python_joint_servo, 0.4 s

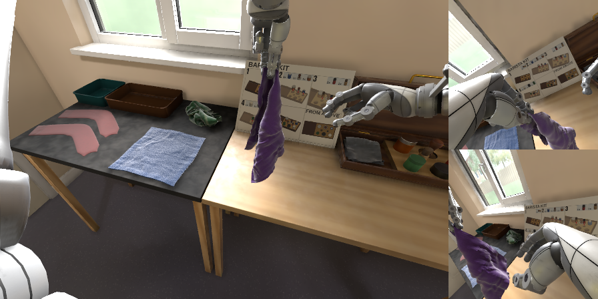R joints 52 60 -29 117 95 -53 59, 613 -107 285, -28 77 -58, 94 34 0, 31, tips 15 27 134, 26 74 135, 6 75 135, -11 43 71. L joints 122 56 -86 96 -89 81 -104, 588 59 387, 1 -5 -100, -99 -15 0, 0, tips 18 -45 135, 28 -53 135, 4 -52 135, -11 -46 60. Torso joints 642. Base. Head 17 41. Camera 136 24 549, 71 22 -66, 29 -96 0
right.servo_j([0.902, 1.054, -0.503, 2.044, 1.663, -0.920, 1.023])
right.gripper.move(0.031)
right.move_thumb(0.015, 0.027, 0.134)
right.move_index(0.026, 0.074, 0.135)
right.move_middle(0.006, 0.075, 0.135)
right.move_ring(-0.011, 0.043, 0.071)
left.servo_j([2.122, 0.969, -1.499, 1.682, -1.557, 1.421, -1.809])
left.gripper.move(0.000)
left.move_thumb(0.018, -0.045, 0.135)
left.move_index(0.028, -0.053, 0.135)
left.move_middle(0.004, -0.052, 0.135)
left.move_ring(-0.011, -0.046, 0.060)
torso.move(0.642)
base.move(0.000, 0.000, 0.000)
head.move(0.299, 0.722)

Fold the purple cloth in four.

right.servo_j([0.748, 1.040, -0.438, 1.986, 1.783, -0.861, 0.854])
right.gripper.move(0.034)
right.move_thumb(0.015, 0.025, 0.134)
right.move_index(0.026, 0.075, 0.135)
right.move_middle(0.006, 0.076, 0.135)
left.move_thumb(0.021, -0.072, 0.124)
left.move_index(0.022, -0.040, 0.130)
left.move_middle(0.005, -0.040, 0.129)
